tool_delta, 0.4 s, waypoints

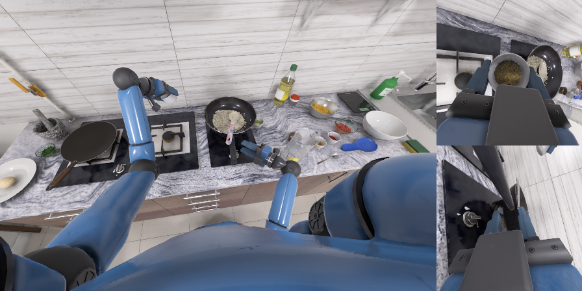R 126 587 390, -78 16 61, 0 -97 25, 35. L -236 442 587, 31 73 61, 92 -39 0, 69. Base. Head -10 56. Camera 713, 0 83 56, 100 0 0

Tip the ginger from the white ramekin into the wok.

R500500500 L469579558482499498490 B500500500 E501500
